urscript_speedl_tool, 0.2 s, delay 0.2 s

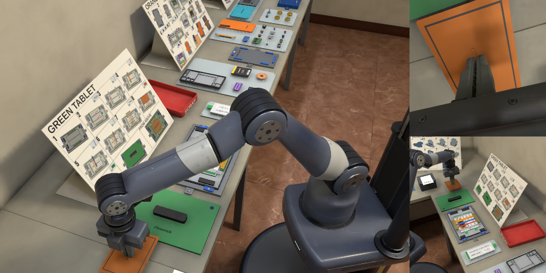R -187 852 506, 1 100 0, 94 -1 -34, 2. Camera 1673, 0 68 73, 100 0 0

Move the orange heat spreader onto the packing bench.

speedl(in_tool([-0.001, 0.001, 0.050, 0.00, 0.00, 0.00]), a=5)
rq_move(255)
